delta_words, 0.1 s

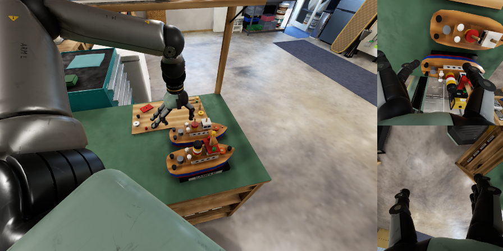R 509 333 -20, -1 100 0, -84 -1 54, 126, tips 0 -75 145, 23 74 147, 0 74 147, -23 74 147. L -46 450 433, 1 100 -3, 96 0 27, 90, tips 0 57 145, 23 -103 129, 0 -50 146, -23 -103 129. Base. Head 33 48. Camera 1512, 0 75 66, 100 0 0

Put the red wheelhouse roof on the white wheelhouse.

R right 0i500500500m500500500r500500500 L left 17 down 15 away 22 tipnear 1 ccw 9 close 16t500492499i500500500m500508500r500500500 B500500500
